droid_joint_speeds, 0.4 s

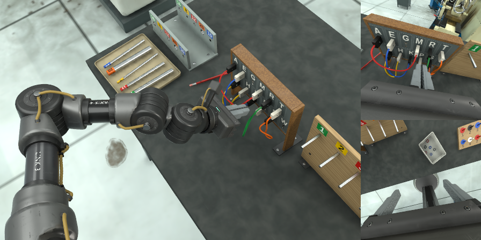R joints 149 -8 -133 98 -28 51 -157, 456 11 392, 0 0 -100, 0 -100 0, 110. L joints 31 77 -44 116 -25 -39 -83, 576 483 184, 83 6 -55, 7 -100 0, 4. Torso joints 813. Base. Camera 271 56 1037, 15 49 -86, 87 -48 -12

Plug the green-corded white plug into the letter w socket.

[0.00, 0.00, 0.00, 0.00, 0.00, 0.00, 0.00, 0.00, -0.03, -0.20, -0.04, -0.27, 0.16, 0.07, -0.25, 0.87, 0.000, 0.000, 0.000, 0.000]
